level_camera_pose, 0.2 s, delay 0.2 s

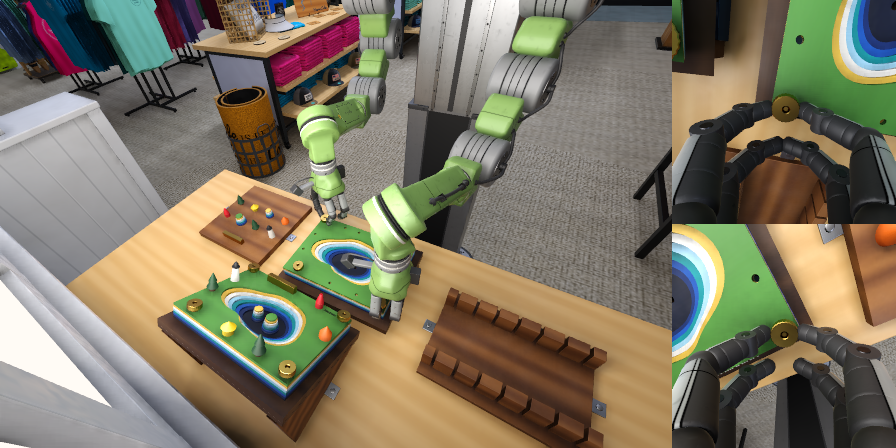R -69 557 586, -1 100 0, -54 0 84, 21, tips 18 -18 147, 18 19 147, -18 17 146, -18 -17 146. L 54 558 310, 0 100 0, 34 0 94, 18, tips 18 18 145, 18 -16 146, -18 -6 142, -18 5 142. Base. Camera 622, -7 71 70, 100 10 0
R483639396499600500446500584021t500500500i500500500m500500500r500500500 L514640327500600500534500594018t500500500i500500500m500500500r500500500 B500500500

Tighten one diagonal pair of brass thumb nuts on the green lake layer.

R483639396500600500448500585003t500524489i500463481m500468482r500532483 L511639326500600500586500551005t500498500i500507498m500495502r500505502
